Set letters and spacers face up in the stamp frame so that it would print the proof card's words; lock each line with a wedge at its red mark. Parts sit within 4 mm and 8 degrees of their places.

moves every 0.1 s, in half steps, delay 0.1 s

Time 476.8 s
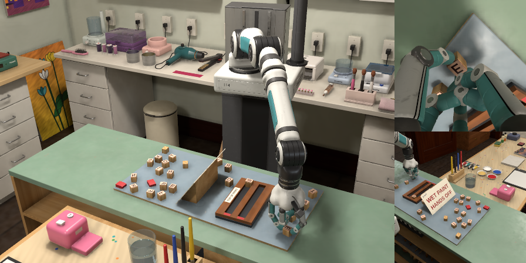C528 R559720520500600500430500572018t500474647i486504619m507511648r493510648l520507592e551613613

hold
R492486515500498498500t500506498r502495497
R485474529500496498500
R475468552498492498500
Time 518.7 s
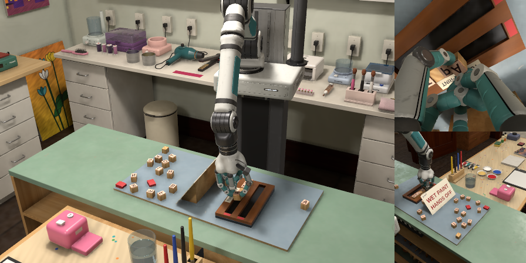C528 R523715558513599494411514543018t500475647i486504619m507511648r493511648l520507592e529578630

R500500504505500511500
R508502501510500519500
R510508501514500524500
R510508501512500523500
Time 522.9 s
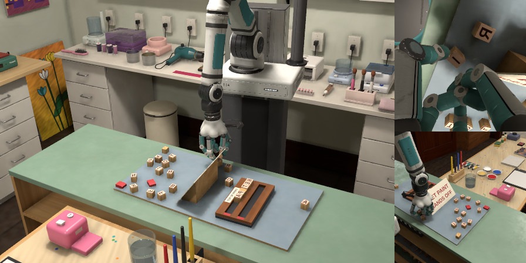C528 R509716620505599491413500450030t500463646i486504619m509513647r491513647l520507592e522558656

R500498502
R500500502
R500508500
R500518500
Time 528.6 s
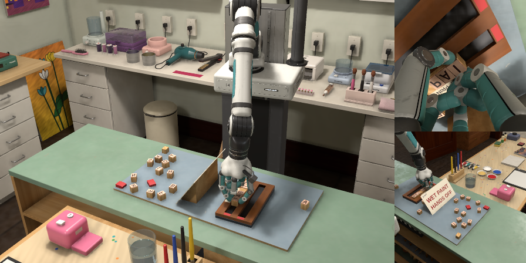C528 R522718555490599492413496548018t500474648i486504619m507510647r493510648l520507592e535580628

Rt500498500
Rt500497500
Rt500499499
Rt500502499
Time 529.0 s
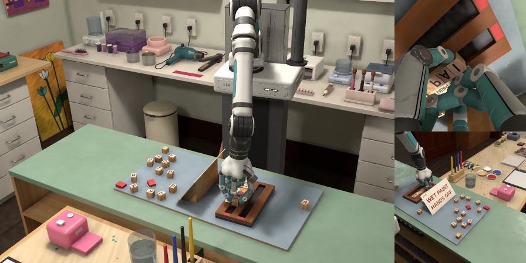C528 R522718555490599492413495548018t500471648i486504619m507508647r493509647l520507592e536580628

Rt500505498
Rt500495500m502502500r499502500
Rt500495500m501502500
Rm501503500r498502500
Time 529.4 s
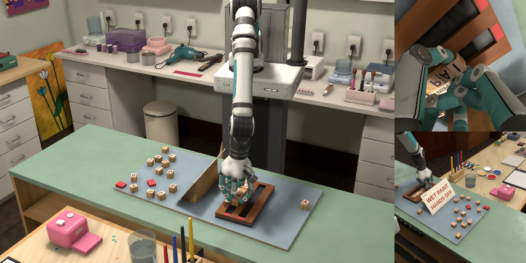C528 R522718555490599492413495548020t500470647i486504619m508509647r493510647l520507592e536580628

Rt500495499m501503500r498502500
Rr498502500
Rt500495499m501501500r498502500
Rt500498499m501501500r499502500
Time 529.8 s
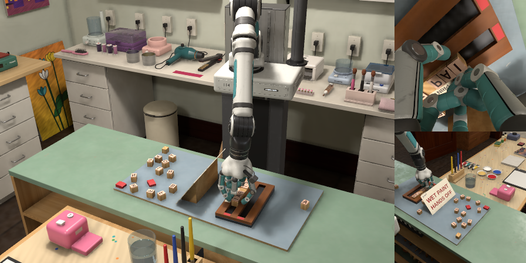C528 R522718555490599492413495548028t500464646i486504619m509512647r491512647l520507592e536580628

Rt500501499
Rt500503499
Rt500503499
Rt500501500
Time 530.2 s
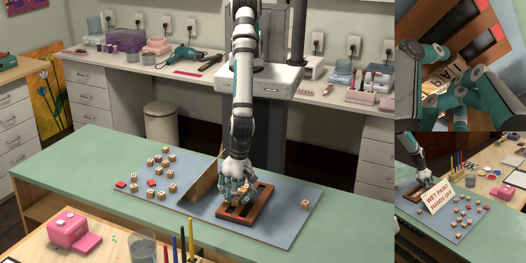C528 R522718555490599492413495548029t500465645i486504619m509513647r490513647l520507592e536580628

Rt500499501
hold
R500494504t500498501
R500474504500504498500
R495448506500508498500
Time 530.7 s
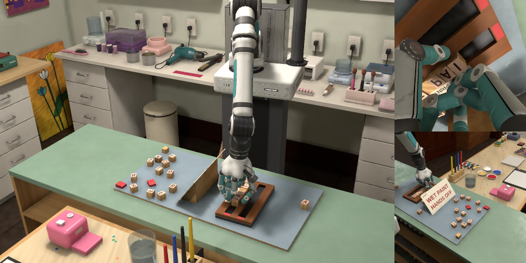C528 R522717555490599492413495549030t500464646i486504619m509513647r490513647l520507592e536579628

R489418511500516498500
R480402520502524498500
R460402536502534496500
R440416552502544496500
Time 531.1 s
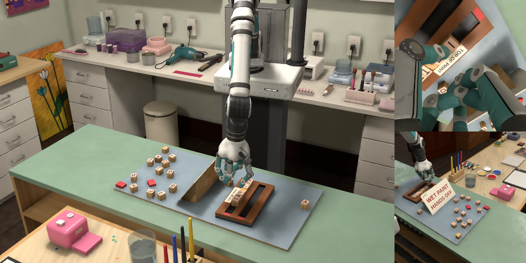C528 R519700558491599494420496560030t500463646i486504619m509513647r490513647l520507592e535571636

R423448568503552494500
R414480578503556494500
R409508581503558494500
R411524581500560496500
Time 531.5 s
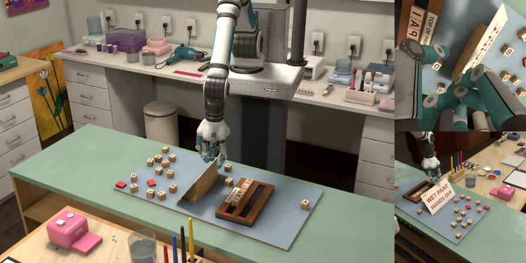C528 R502691573494600499449498586030t500463646i486504619m509513647r490513647l520507592e529562647

R411536579500560496500
R413540580500558496500
R416546578498558496500
R418550576498556496500
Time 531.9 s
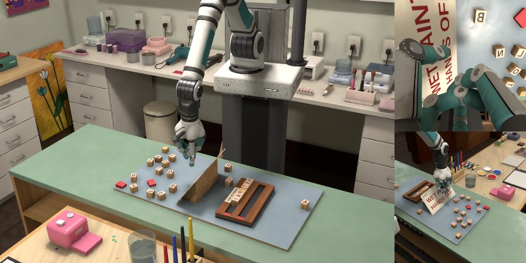C528 R482700591498600500496499600030t500463646i486504619m509513647r490513647l520507592e517563651

R424556571498548498500
R436560560500540500500
R458554540500528500500
R478544522500516500500
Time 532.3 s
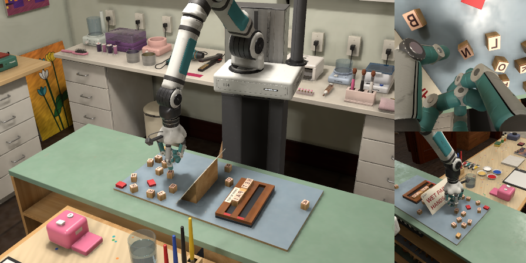C528 R469712603500600500524500597030t500463646i486504619m509513647r490513647l520507592e508567651

R493524509
hold
hold
hold
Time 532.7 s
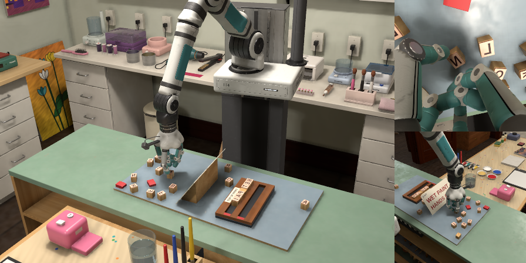C528 R467716604500600500528500596030t500463646i486504619m509513647r490513647l520507592e504570650

hold
R500508500
R500518500498502500500
R500520502
R500516502
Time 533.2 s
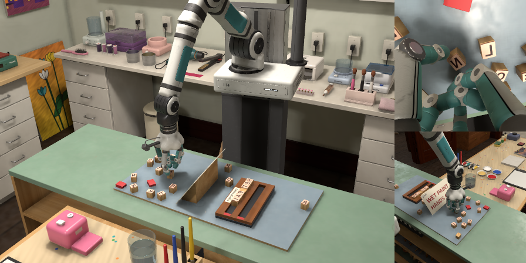C528 R467719604500600500529500596030t500463646i486504619m509513647r490513647l520507592e503572649

hold
hold
R500498502
hold
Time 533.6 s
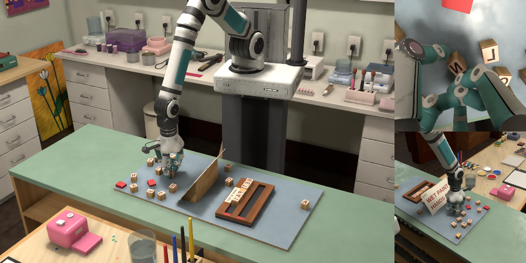C528 R467720604500600500529500596030t500463646i486504619m509513647r490513647l520507592e503573648

Rt500502502m498498500r502498500
hold
Rt500503501
Rt500506500m498498500r501498500
Rt500506499m498498500r501498500
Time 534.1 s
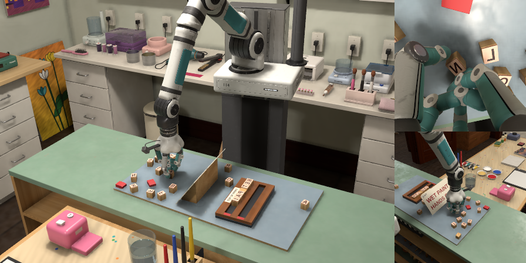C528 R467720604500600500529500596025t500466648i486504619m508511647r492512647l520507592e503573648

Rt500506499m498497499r501497499
Rt500506499m498497499r502497499
Rt500506499m497496498r503497499
Rt500509497
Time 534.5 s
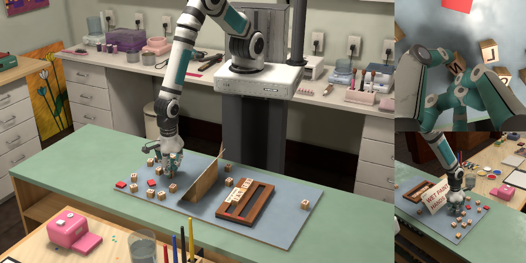C528 R467720604500600500529500596019t500472648i486504619m507509647r492510647l520507592e503573648

Rt500509497m497495497r503497498
Rt500509497r504496498
hold
hold
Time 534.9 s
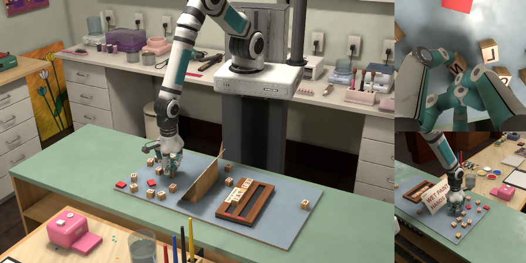C528 R467720604500600500529500596018t500474648i486504619m507510647r493510648l520507592e503573648

R502476502t500507497r503496497
R504450500500498500500
R513420489500488500500
R527406475498476500500
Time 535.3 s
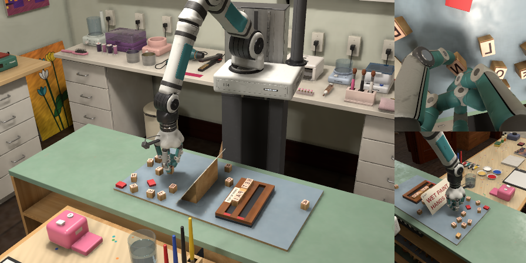C528 R468714604500600499528501596018t500474648i486504619m507510647r493510648l520507592e505569650

R547412451498462500500
R565428430496450500500
R577444417496440500500
R581456414494436499500
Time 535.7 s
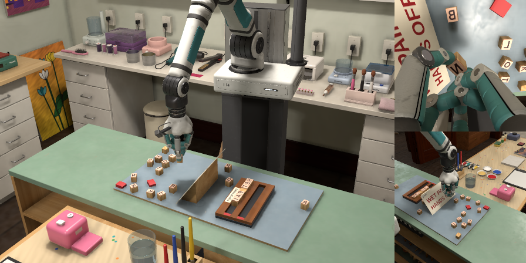C528 R479696592500600497497503600018t500474648i486504619m507510647r493510648l520507592e515561654

R583466412494434497500
R584474410494434497500
R584484410494436495500
R586494408494436495500
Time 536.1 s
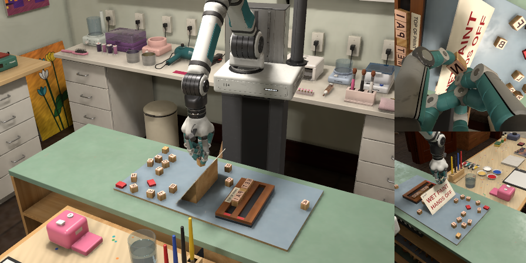C528 R497690572503600494451506587018t500474648i486504619m507510647r493510648l520507592e523561650

R583516412494440495500
R577540419495446493500
R559568438497454494500
R539586458496464496500
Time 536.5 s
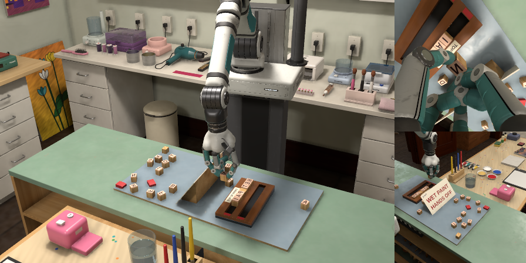C528 R514695554509599494419510558018t500474648i486504619m507510647r493510648l520507592e528570638

R518582480496478498500
R505562494496488498500
R500532500
hold
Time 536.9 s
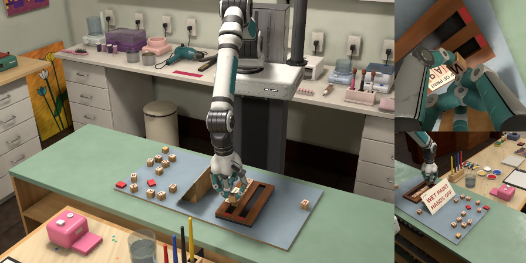C528 R518711549511599495412512545018t500474648i486504619m507510647r493510648l520507592e528581628

hold
hold
R498508504500502500500
R498518504500504498500
R498520504
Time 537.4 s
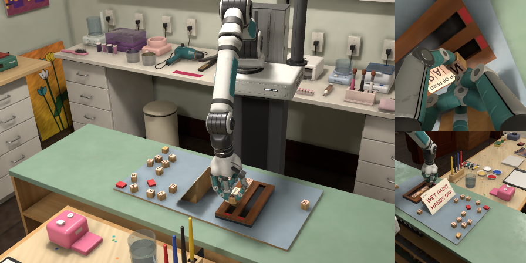C528 R518712549511599494412513545018t500474648i486504619m507510647r493510648l520507592e528582628

R498514504
R495506506
R495502506500500502500
R500500504505500511500
